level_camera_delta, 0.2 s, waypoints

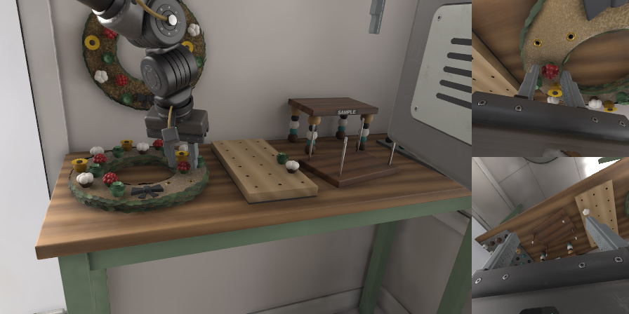R 289 -7 602, 0 100 0, -100 0 -8, 110. L -96 277 657, 6 94 34, -98 0 17, 36. Camera 328, 2 37 93, 100 -5 0

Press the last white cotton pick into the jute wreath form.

R500500500 L502483499500500500506
